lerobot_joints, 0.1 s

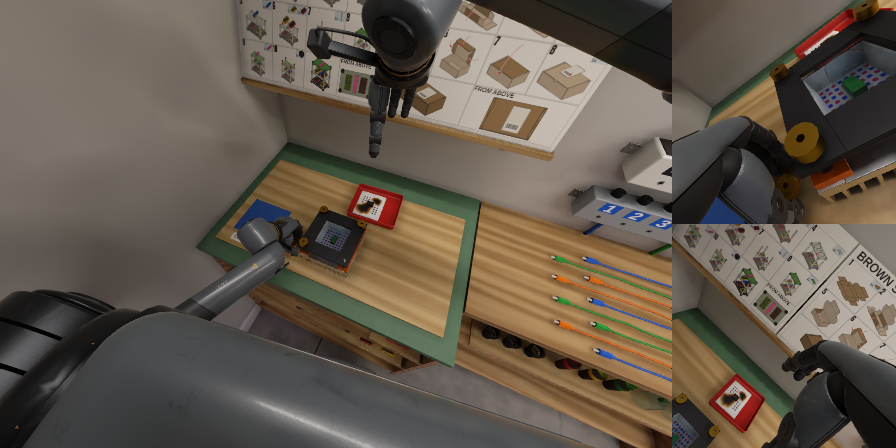R joints 96 44 -62 101 -111 94 -106, 503 48 454, 0 0 -100, 100 0 0, 96, tips 17 -13 122, 29 106 123, 6 107 125, -18 107 121. L joints -14 36 -25 112 4 -51 38, 456 260 30, 0 -2 -100, -100 -1 0, 38, tips 17 -19 123, 26 -74 124, 6 -74 124, -13 -40 66. Torso joints 770. Base. Head 16 56. Camera 119 20 712, 54 15 -83, 28 -96 0
{"right_j1.pos": 95.6, "right_j2.pos": 43.9, "right_j3.pos": -61.7, "right_j4.pos": 100.7, "right_j5.pos": -111.0, "right_j6.pos": 93.5, "right_j7.pos": -105.5, "right_grip.pos": 100, "right_thumb_x.pos": 16.8, "right_thumb_y.pos": -12.7, "right_thumb_z.pos": 121.9, "right_index_x.pos": 29.1, "right_index_y.pos": 106.0, "right_index_z.pos": 123.5, "right_middle_x.pos": 5.6, "right_middle_y.pos": 107.0, "right_middle_z.pos": 124.6, "right_ring_x.pos": -18.0, "right_ring_y.pos": 106.8, "right_ring_z.pos": 121.1, "left_j1.pos": -14.2, "left_j2.pos": 35.8, "left_j3.pos": -25.5, "left_j4.pos": 112.1, "left_j5.pos": 3.7, "left_j6.pos": -51.0, "left_j7.pos": 38.5, "left_grip.pos": 40, "left_thumb_x.pos": 16.7, "left_thumb_y.pos": -19.3, "left_thumb_z.pos": 123.4, "left_index_x.pos": 26.0, "left_index_y.pos": -73.9, "left_index_z.pos": 124.4, "left_middle_x.pos": 5.6, "left_middle_y.pos": -73.9, "left_middle_z.pos": 124.4, "left_ring_x.pos": -13.1, "left_ring_y.pos": -40.2, "left_ring_z.pos": 66.4, "t1.pos": 769.8, "forward.pos": 0.0, "left.pos": 0.0, "turn_left.pos": 0.0, "pan.pos": 16.0, "tilt.pos": 56.0}

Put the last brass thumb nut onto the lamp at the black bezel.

{"right_j1.pos": 95.6, "right_j2.pos": 43.9, "right_j3.pos": -61.7, "right_j4.pos": 100.7, "right_j5.pos": -111.0, "right_j6.pos": 93.5, "right_j7.pos": -105.6, "right_grip.pos": 100, "right_thumb_x.pos": 16.8, "right_thumb_y.pos": -12.7, "right_thumb_z.pos": 121.9, "right_index_x.pos": 29.1, "right_index_y.pos": 105.9, "right_index_z.pos": 123.5, "right_middle_x.pos": 5.6, "right_middle_y.pos": 107.0, "right_middle_z.pos": 124.6, "right_ring_x.pos": -18.0, "right_ring_y.pos": 106.8, "right_ring_z.pos": 121.1, "left_j1.pos": -14.1, "left_j2.pos": 35.5, "left_j3.pos": -25.6, "left_j4.pos": 111.2, "left_j5.pos": 3.4, "left_j6.pos": -50.4, "left_j7.pos": 38.5, "left_grip.pos": 40, "left_thumb_x.pos": 17.3, "left_thumb_y.pos": -19.7, "left_thumb_z.pos": 123.3, "left_index_x.pos": 26.2, "left_index_y.pos": -73.6, "left_index_z.pos": 124.1, "left_middle_x.pos": 5.6, "left_middle_y.pos": -73.7, "left_middle_z.pos": 124.9, "left_ring_x.pos": -13.3, "left_ring_y.pos": -40.2, "left_ring_z.pos": 66.5, "t1.pos": 769.8, "forward.pos": 0.0, "left.pos": 0.0, "turn_left.pos": 0.0, "pan.pos": 16.0, "tilt.pos": 56.0}
